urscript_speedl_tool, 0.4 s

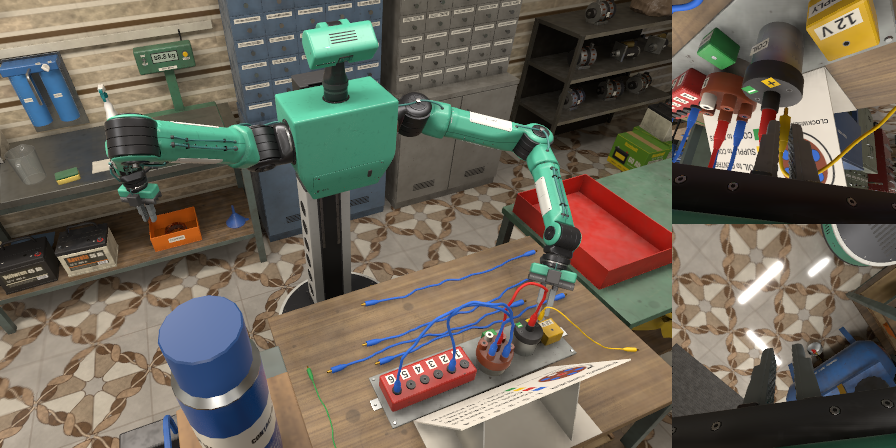R -627 888 1093, 0 100 0, 99 0 -15, 17. L 527 980 760, -29 70 -65, 91 0 -41, 10. Base. Camera 1128, -2 65 76, 100 3 0

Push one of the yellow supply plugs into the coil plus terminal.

speedl(in_tool([0.000, 0.000, 0.000, 0.00, 0.00, 0.00]), a=5) # right
rq_move(215) # right
speedl(in_tool([0.017, 0.000, 0.017, 0.00, 0.00, 0.00]), a=5) # left
rq_move(255) # left
set_base([0.000, 0.000, 0.000])
